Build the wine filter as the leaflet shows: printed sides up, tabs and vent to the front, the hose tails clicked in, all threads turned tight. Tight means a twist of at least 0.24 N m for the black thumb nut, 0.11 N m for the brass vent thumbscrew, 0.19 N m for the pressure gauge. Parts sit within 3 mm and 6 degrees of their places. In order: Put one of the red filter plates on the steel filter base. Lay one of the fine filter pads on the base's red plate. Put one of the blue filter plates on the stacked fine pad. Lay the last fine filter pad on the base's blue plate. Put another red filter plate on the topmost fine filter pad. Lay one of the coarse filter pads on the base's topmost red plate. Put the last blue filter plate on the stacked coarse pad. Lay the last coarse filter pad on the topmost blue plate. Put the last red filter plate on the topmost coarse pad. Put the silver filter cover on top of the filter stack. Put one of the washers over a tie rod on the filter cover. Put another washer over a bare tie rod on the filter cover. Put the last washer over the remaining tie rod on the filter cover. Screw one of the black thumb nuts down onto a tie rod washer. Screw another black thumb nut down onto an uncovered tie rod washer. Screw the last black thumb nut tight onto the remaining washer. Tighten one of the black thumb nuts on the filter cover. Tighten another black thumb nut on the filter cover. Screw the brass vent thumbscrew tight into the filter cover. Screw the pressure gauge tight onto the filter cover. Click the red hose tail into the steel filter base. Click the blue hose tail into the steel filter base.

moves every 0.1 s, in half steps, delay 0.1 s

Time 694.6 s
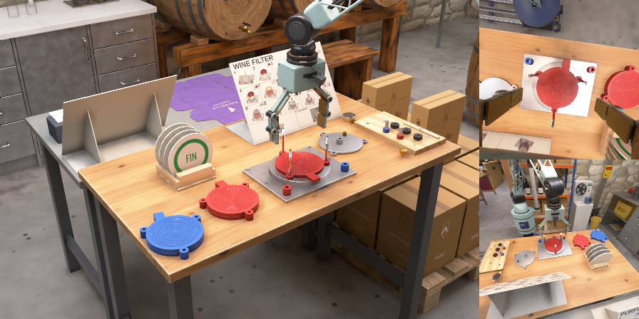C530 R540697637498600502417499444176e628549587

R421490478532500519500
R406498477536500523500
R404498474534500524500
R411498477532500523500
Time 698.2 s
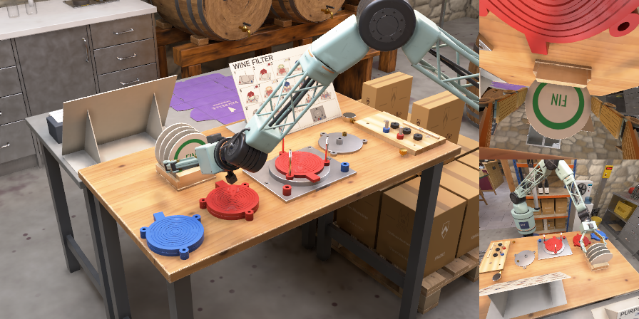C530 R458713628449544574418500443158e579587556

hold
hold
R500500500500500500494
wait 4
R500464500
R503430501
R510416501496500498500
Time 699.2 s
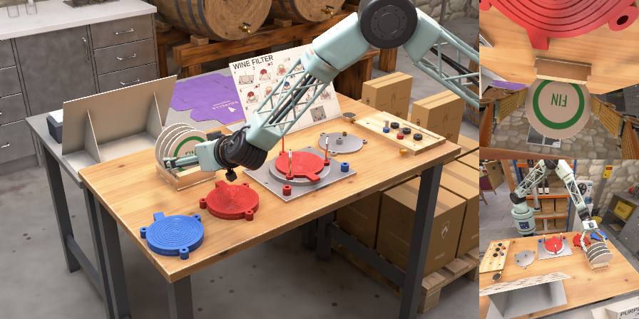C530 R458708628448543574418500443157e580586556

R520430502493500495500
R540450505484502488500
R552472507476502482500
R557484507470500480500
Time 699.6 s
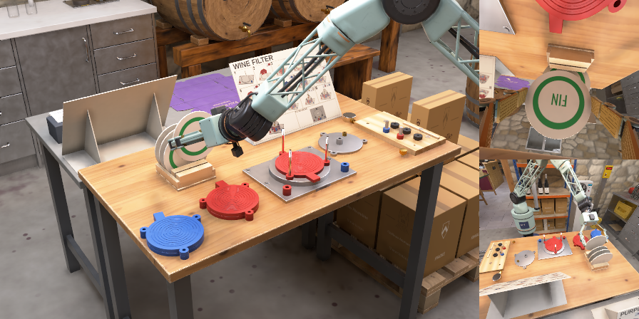C530 R466694630453554569418500443157e593570557

R557486507470500480500
R554488506473500481500
R550492506473502481500
R552490507475502480500
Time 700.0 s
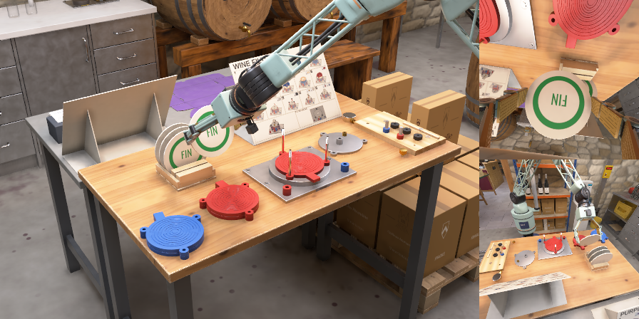C530 R476691631459570559418500443157e602562561

R552490507475500480500
R551492505474500483500
R551492505474500483500
R554492506473500481500
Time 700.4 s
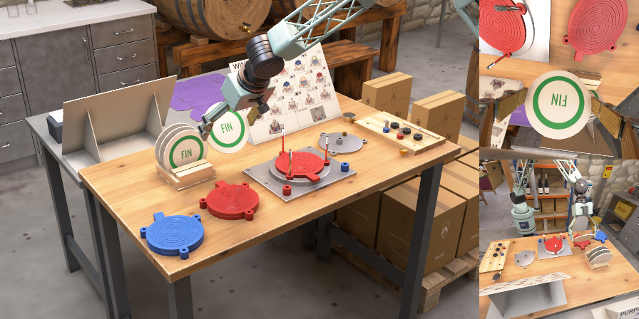C530 R488689632469583545418500443157e609556566

R560490507469502478500
R567488508465502474500
R571492508465500474500
R573498507466500476500
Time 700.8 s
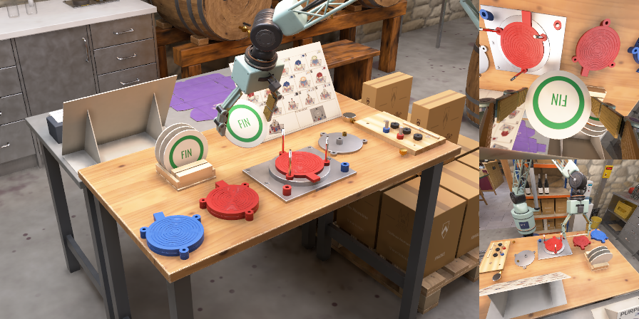C530 R503686633484596523418500443157e616553575

R574504508466500476500
R578512508465500474500
R584520510464500472500
R591522510459500468500
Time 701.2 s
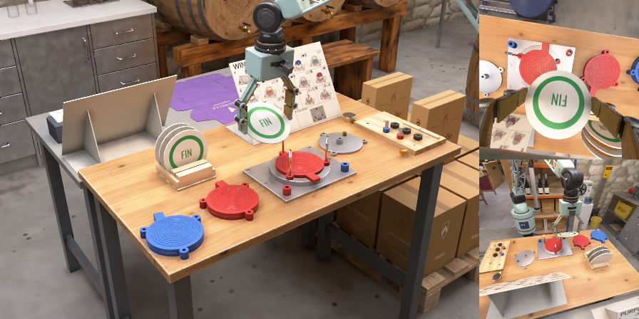C530 R518687635498600503418499443157e617555583

R594522511452500465500
R592524512450500464500
R577528509459500468500
R550536503474500478500
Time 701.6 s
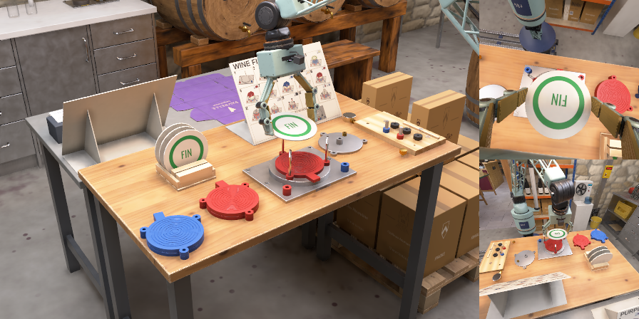C530 R538692637518594472418498443157e614564599

R526532501489500488500
R510518501
hold
hold
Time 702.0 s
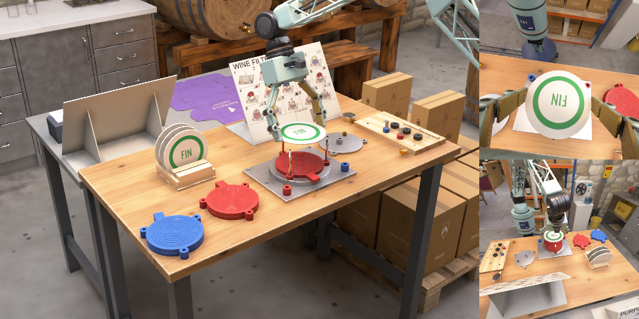C530 R543697637525590464418500443157e611572607

hold
hold
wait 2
R502526499
R503554498
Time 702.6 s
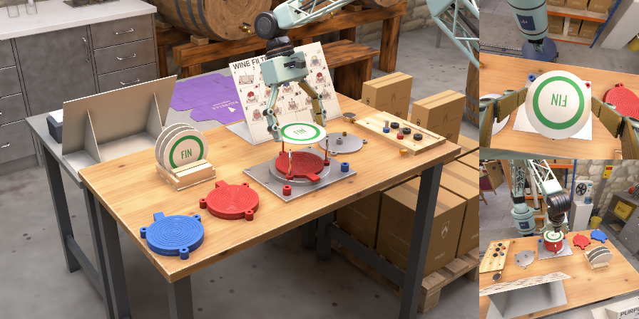C530 R543697637525590464418500443157e611572607

R501570497
R500570500500500500500
R498570501
R500562500
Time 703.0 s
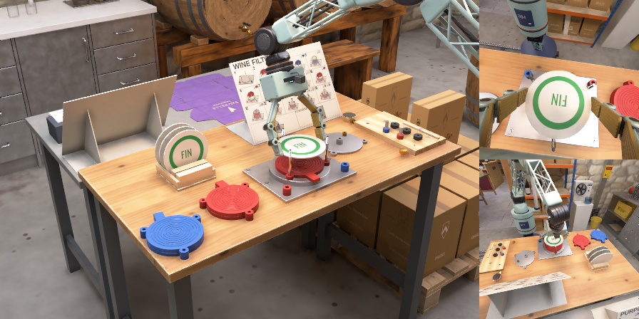C530 R543710637525590463418500443157e607577610

R500544500
R500528500
R500518500
R500516500
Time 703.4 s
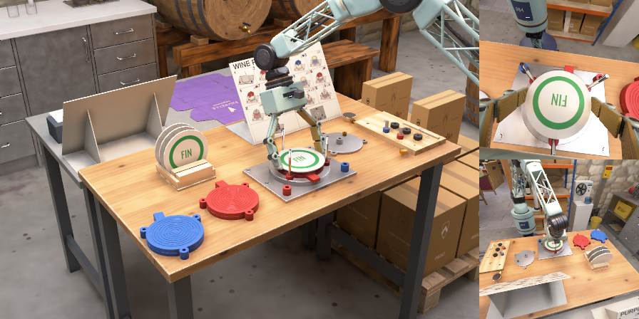C530 R543721637525590463418500443157e604582612

R500510500
hold
R500504500
hold
R500504500500500500518
hold
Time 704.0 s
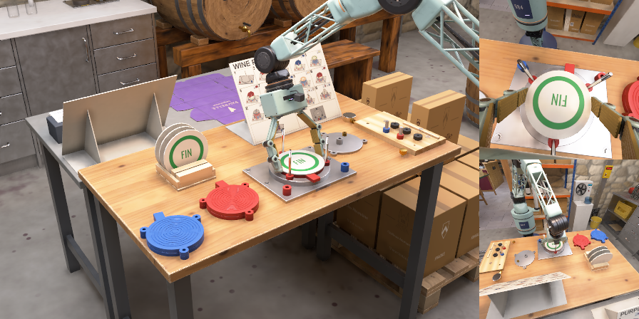C530 R543723637525590464418500443157e603582612

hold
hold
hold
hold
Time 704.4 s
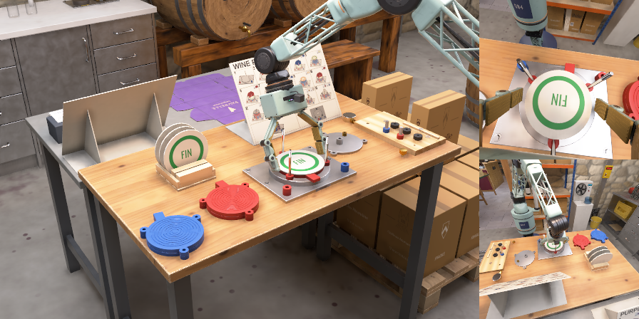C530 R543723637525590464418500443176e603583612

R500464500
R500426500
R500400500
R498398501
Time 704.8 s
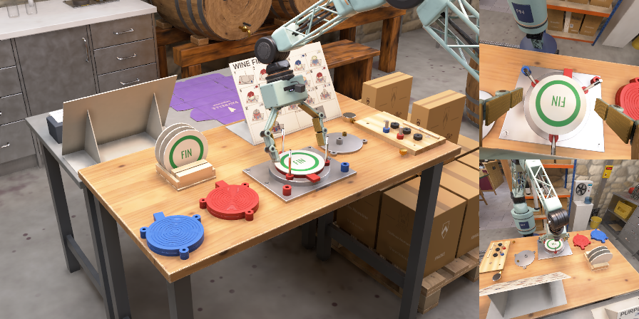C530 R543713637525590464418500443176e606579610

R494408494498498501500
R487426485498492501500
R470454471495476507500
R456476459493460516500
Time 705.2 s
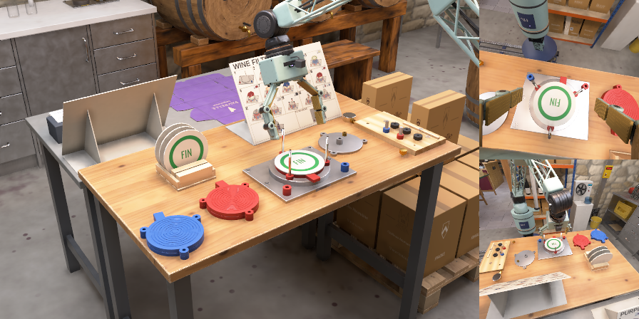C530 R541694635524591466421498439176e611570605

R446488450493450520500
R444492447494450522500
R444494447494452522500
R443494449495456519500
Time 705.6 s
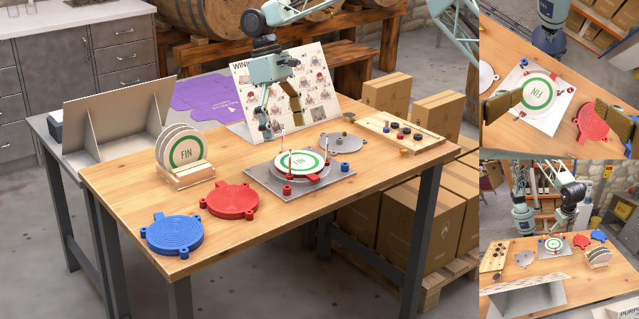C530 R529691624522593470450484415176e607570597

R443496449495456519500
R444500447495454519500
R443508445498452520500
R438518443498450520500
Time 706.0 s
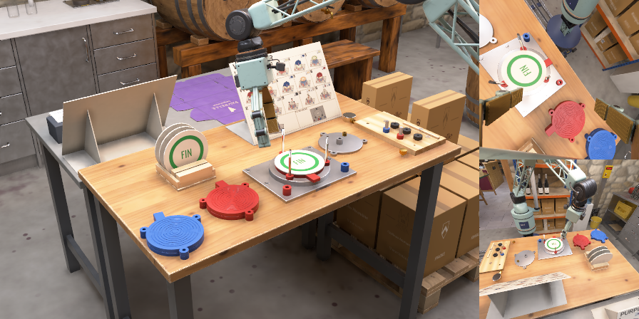C530 R516691613520595474487477404176e602571589

R438524443498450520500
R439526445498450520500
R441522446498448520500
R442522448498448517500
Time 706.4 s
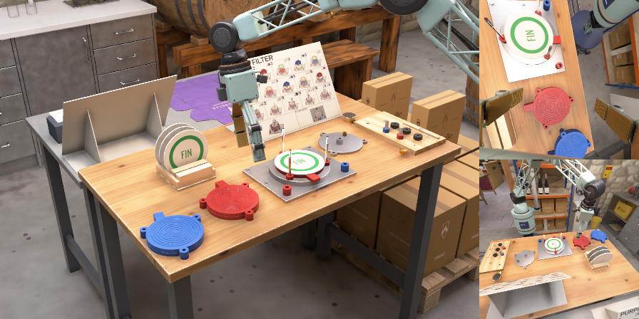C530 R503696600516597480530476408176e595574581

R441524446498448517500
R440524444499448519500
R439524442501448518500
R438526443502448515500
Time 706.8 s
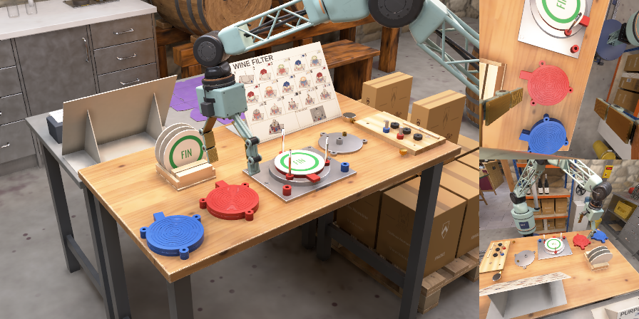C530 R490701588512598485567480429176e588579573

R438526443502446515500
R439524445502446515500
R439524445503448514500
R439526442503448514500
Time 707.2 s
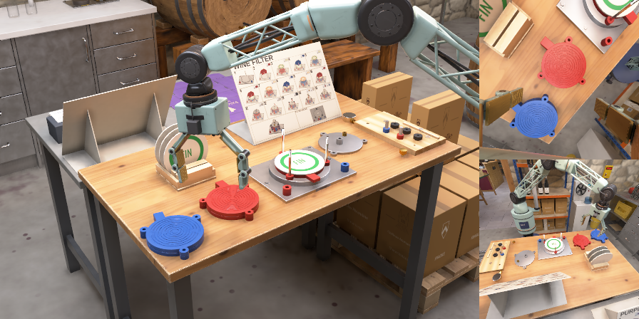C530 R474707574508599491594489468176e578589562

R439526442502446512500
R439524445504446511500
R437526446506446510500
R441524446506446510500
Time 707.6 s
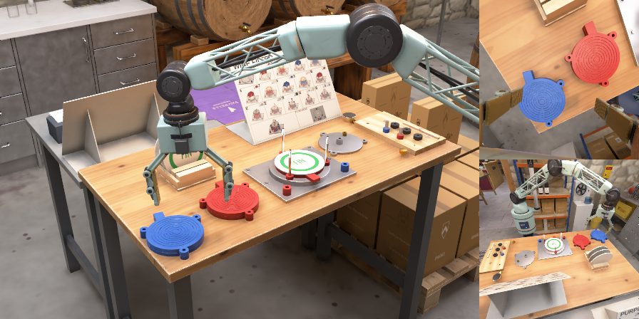C530 R462712563505600496600495505176e573596555

R447522452505454509500
R460516466502466508500
R477510481501482506500
hold
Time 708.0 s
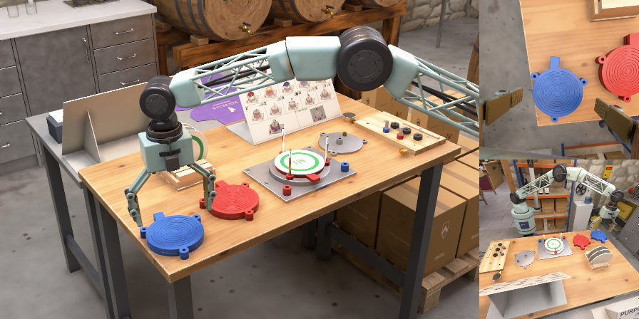C530 R452716553502600500593498537176e566607547

hold
hold
hold
hold
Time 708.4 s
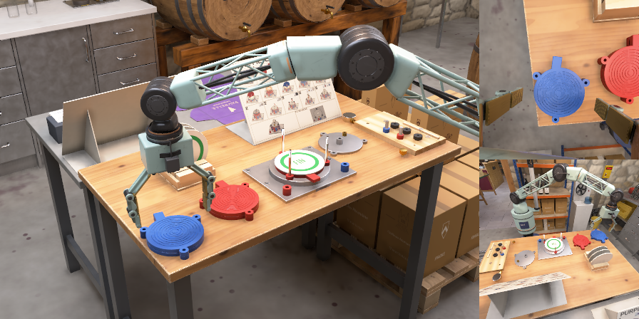C530 R452716553500600500593500537176e566606547

hold
R501526502
R501552502500500500496
R498564501
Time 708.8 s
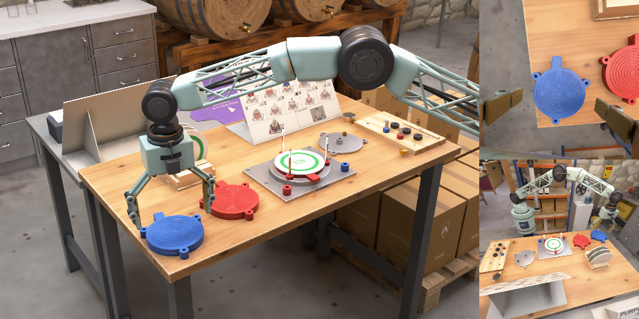C530 R452720553500600500593500537176e566606547

R500552500
R501530502
hold
hold
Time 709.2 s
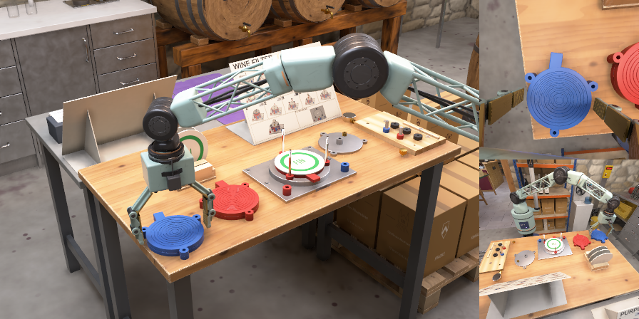C530 R452729554501600500593499537172e564611547

R500498500500500500468
hold
hold
hold
